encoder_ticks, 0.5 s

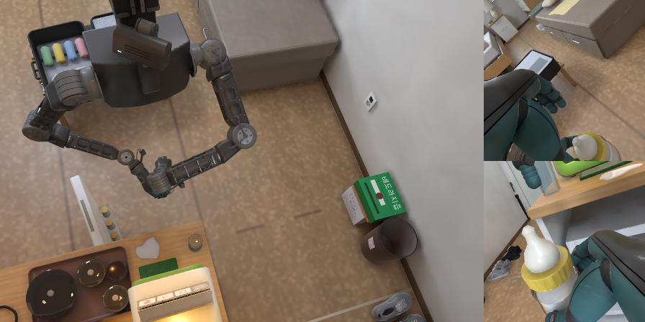R joints -16 38 -55 110 120 27 -34, 286 -22 537, 21 78 -59, 96 -27 -1, 52, tips 16 13 125, 21 79 125, 4 80 125, -12 76 122. L joints 62 11 -91 94 96 -102 -114, 291 -16 670, -1 0 -100, 94 -35 -2, 81, tips 15 1 125, 21 -95 125, 4 -95 126, -12 -96 122. Torso joints 390. Base. Camera 939 -163 2274, -34 26 -90, 38 92 13
1861,2480,1427,3298,3409,2356,1661,52,16,13,125,21,79,125,4,80,125,-12,76,122,2751,2169,1011,3116,3143,885,754,81,15,1,125,21,-95,125,4,-95,126,-12,-96,122,390,0,0,2048

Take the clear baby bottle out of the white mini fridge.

1861,2480,1427,3298,3409,2357,1660,37,18,54,112,20,56,120,4,67,122,-12,71,121,2751,2170,1012,3116,3142,886,754,81,15,1,125,21,-95,125,4,-95,126,-12,-96,122,390,8,-1,1963
